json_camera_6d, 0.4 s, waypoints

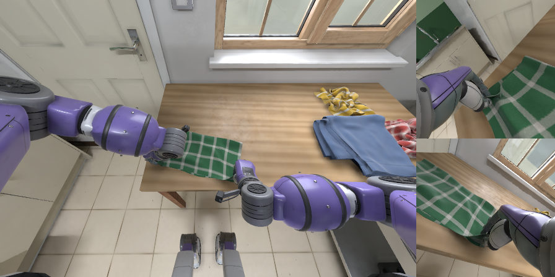R 108 145 532, -3 47 88, 18 -86 47, 2, tips 12 40 123, 21 55 125, 4 58 126, -13 57 122. L -191 81 572, 0 55 84, 95 26 -17, 4, tips 16 -38 124, 20 -57 125, 4 -57 125, -12 -57 122. Base. Head 0 57. Camera 1350, 0 -54 -84
{"right": {"position": [0.108, 0.145, 0.532], "rotation": [-0.984, -0.169, 0.063, 0.179, -0.864, 0.471], "gripper": 0.002, "thumb": [0.012, 0.040, 0.123], "index": [0.021, 0.055, 0.125], "middle": [0.004, 0.058, 0.126], "ring": [-0.013, 0.057, 0.122]}, "left": {"position": [-0.191, 0.081, 0.572], "rotation": [0.309, -0.797, 0.519, 0.951, 0.259, -0.170], "gripper": 0.004, "thumb": [0.016, -0.038, 0.124], "index": [0.020, -0.057, 0.125], "middle": [0.004, -0.057, 0.125], "ring": [-0.012, -0.057, 0.122]}, "base": [0.000, 0.000, 0.000], "head": [0.002, 1.002]}

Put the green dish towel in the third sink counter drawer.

{"right": {"position": [0.107, 0.149, 0.529], "rotation": [-0.984, -0.170, 0.058, 0.177, -0.866, 0.468], "gripper": 0.019, "thumb": [0.015, 0.031, 0.124], "index": [0.020, 0.063, 0.126], "middle": [0.004, 0.063, 0.125], "ring": [-0.013, 0.063, 0.122]}, "left": {"position": [-0.197, 0.080, 0.573], "rotation": [0.300, -0.798, 0.523, 0.954, 0.252, -0.163], "gripper": 0.018, "thumb": [0.015, -0.030, 0.125], "index": [0.021, -0.063, 0.125], "middle": [0.004, -0.063, 0.125], "ring": [-0.012, -0.063, 0.122]}, "base": [-0.001, 0.000, 0.000], "head": [0.002, 0.999]}
